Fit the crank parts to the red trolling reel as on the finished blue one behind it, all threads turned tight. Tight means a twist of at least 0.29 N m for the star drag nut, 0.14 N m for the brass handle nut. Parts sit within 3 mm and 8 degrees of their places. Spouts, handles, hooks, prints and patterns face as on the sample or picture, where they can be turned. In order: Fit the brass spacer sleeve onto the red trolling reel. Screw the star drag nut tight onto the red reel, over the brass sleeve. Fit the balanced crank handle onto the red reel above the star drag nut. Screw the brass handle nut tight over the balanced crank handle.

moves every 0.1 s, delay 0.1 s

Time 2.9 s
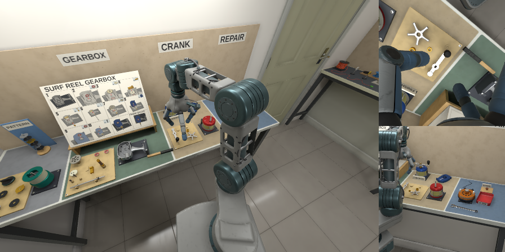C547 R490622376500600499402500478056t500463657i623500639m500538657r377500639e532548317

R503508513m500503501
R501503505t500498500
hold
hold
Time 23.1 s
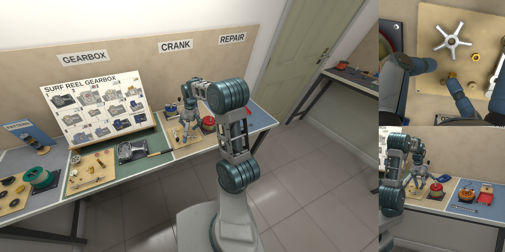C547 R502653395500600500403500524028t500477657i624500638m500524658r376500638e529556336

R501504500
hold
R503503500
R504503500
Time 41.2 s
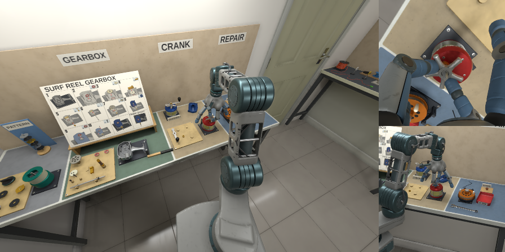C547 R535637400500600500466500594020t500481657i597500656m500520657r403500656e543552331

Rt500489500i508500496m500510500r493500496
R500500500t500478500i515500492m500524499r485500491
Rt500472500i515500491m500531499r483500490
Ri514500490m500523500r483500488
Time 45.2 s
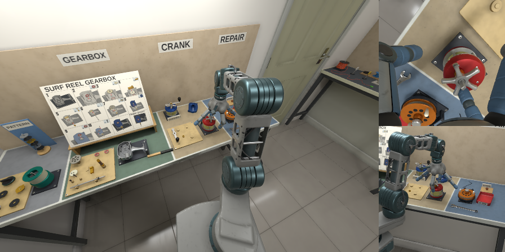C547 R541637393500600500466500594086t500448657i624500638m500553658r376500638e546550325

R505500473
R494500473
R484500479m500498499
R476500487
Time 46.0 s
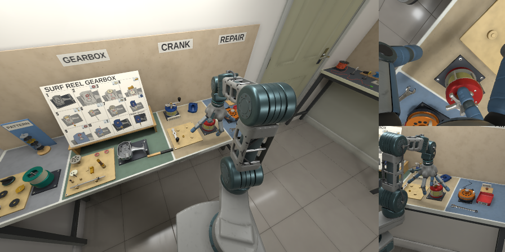C547 R534637382501600500466500594084t500448657i624500638m500551657r376500638e544547315

R500501527m500501500
R511500525
R521500518m500503500
R527500508
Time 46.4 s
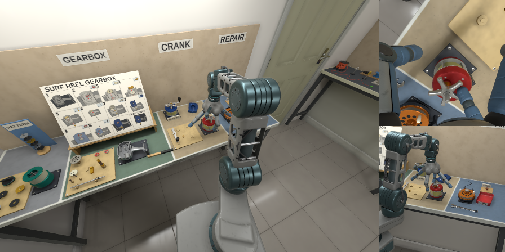C547 R533637392500600499466501594083t500448657i624500638m500550657r376500638e542550324

R527500497m500502501
R524500487m500501501
R516500479
R506500473e509494475
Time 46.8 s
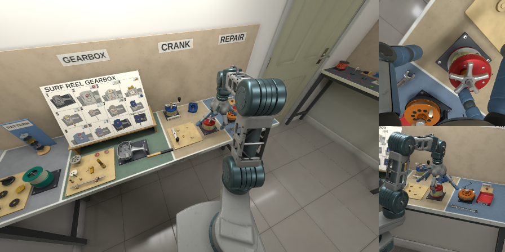C547 R543638392500600500466500594087t500448657i624500638m500554658r376500638e546549323

R494500473m500498500e504495476
R485500477m500497500
R476500486
R472500497m500497499
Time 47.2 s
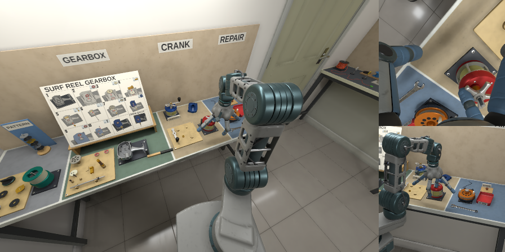C547 R542638382500600500466500594087t500448657i624500638m500554658r376500638e548547314

R474500508
R479501518
R488501522
R497500521
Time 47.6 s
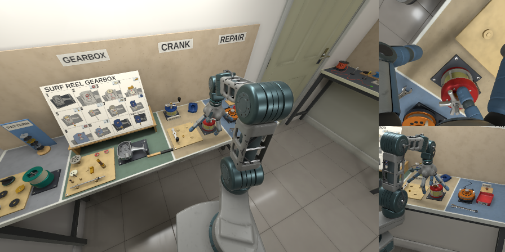C547 R532638384501600500466500594083t500448657i624500638m500550657r376500638e543548317

R502500515
R502500507m500502501
R501500502m500503501
hold
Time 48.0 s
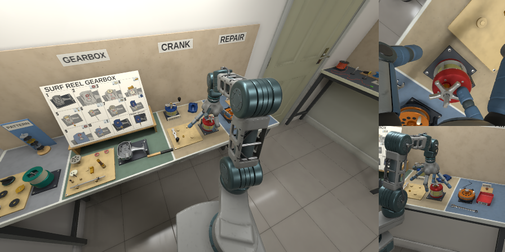C547 R531638390500600499466501594083t500448657i624500638m500550657r376500638e542549323

hold
Rm500502500
Rm500502500
R502500504
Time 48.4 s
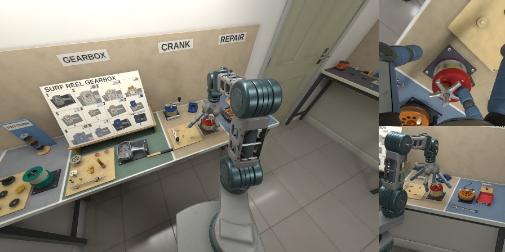C547 R531638390500600500466500594084t500448657i624500638m500551658r376500638e542549323

R505500507m500502500
R510500510
R514500509m500502500
R516500507
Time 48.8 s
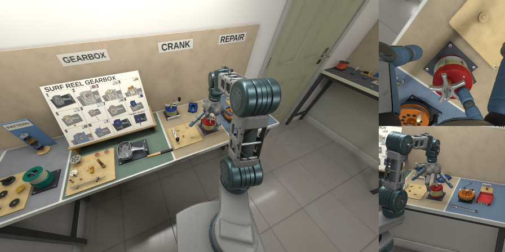C547 R533638393500600500466500594085t500448657i624500638m500552658r376500638e543550325

R518500502
R518500497
R516500494m500499500
R512500493
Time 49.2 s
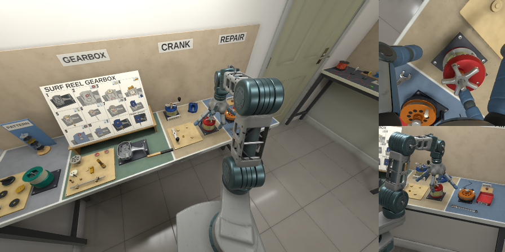C547 R540638394500600500466500594087t500448657i624500638m500554658r376500638e546550325

R507500494m500498500
R503500496
Rm500497499
hold
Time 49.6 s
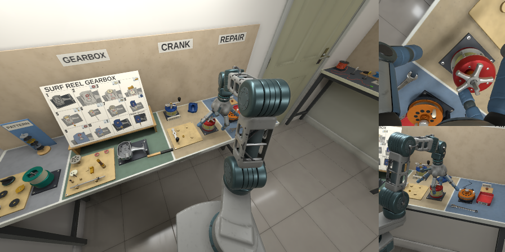C547 R544638391500600500466500594088t500448657i624500638m500555658r376500638e547549323

Rm500496499
Rm500496500
hold
hold
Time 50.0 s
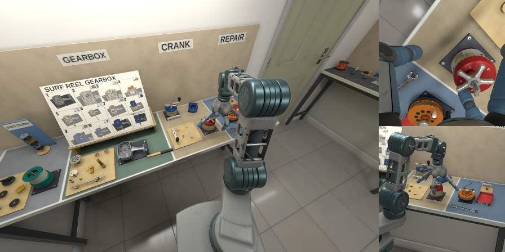C547 R544638391500600500466500594086t500448657i624500638m500553657r376500638e547549323

Rm500497500
Rm500497500
hold
R501500498
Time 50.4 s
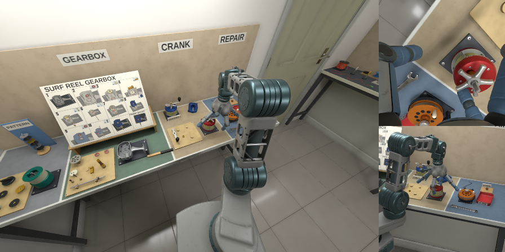C547 R544638391500600500466500594085t500448657i624500638m500552657r376500638e547549323

R503500495
R504499491
R503499487m500498500
R500500484m500498500
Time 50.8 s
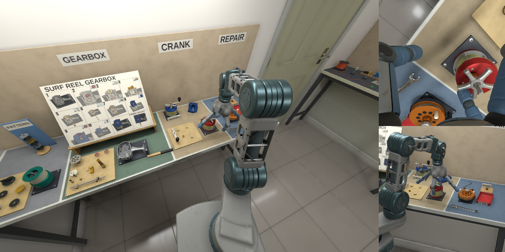C547 R545638389500600500466500594085t500448657i624500638m500552658r376500638e548549321

R497500483
R493500484
R489500485m500492499
R487500488m500489499
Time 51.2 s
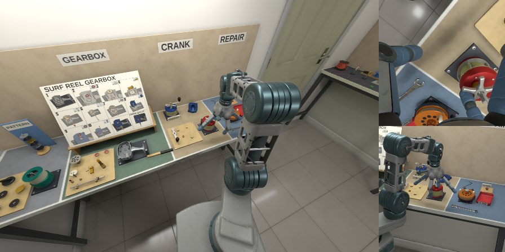C547 R544638383500600501467499595091t500448657i624500638m500558658r376500638e548547315

R486500491m500487498
R487500493m500485498
R488500494m500483498
Rm500482498
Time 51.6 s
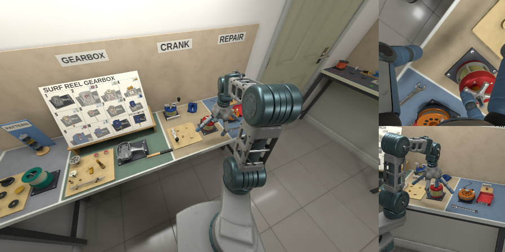C547 R541638381501600501471499596093t500448657i624500638m500560658r376500638e546547313

Rm500481498
R490500495499493501500m500480497
Rm500479497
Rm500478497
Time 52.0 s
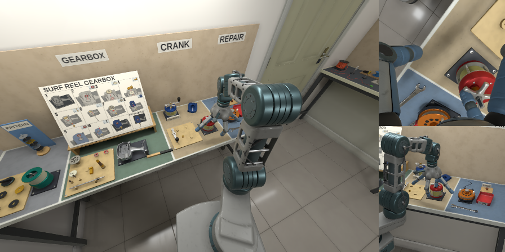C547 R541638381501600501472499596091t500448657i624500638m500558658r376500638e546547313

R492500494m500478497
R498499497m500477496
R505498500
R509496503
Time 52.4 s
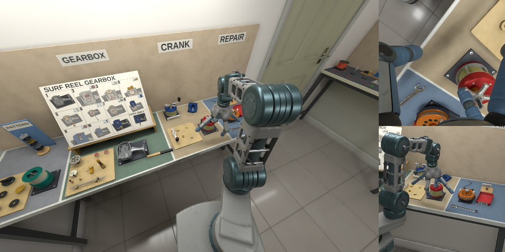C547 R542638381500600500470500595084t500448657i624500638m500551657r376500638e547547313

R508492505
R506485504500499500500m500508502
R503480502m500515503
R501481500m500515503
